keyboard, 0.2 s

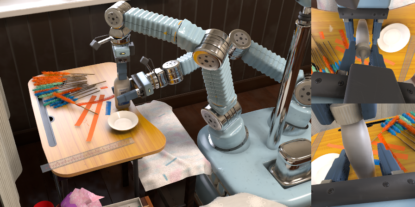R -127 830 1160, -91 21 -36, -37 0 93, 55. L -110 744 1166, 0 100 0, 21 0 -98, 30. Camera 894, 1 60 80, 100 -1 0

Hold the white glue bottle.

R> x2 L> x4
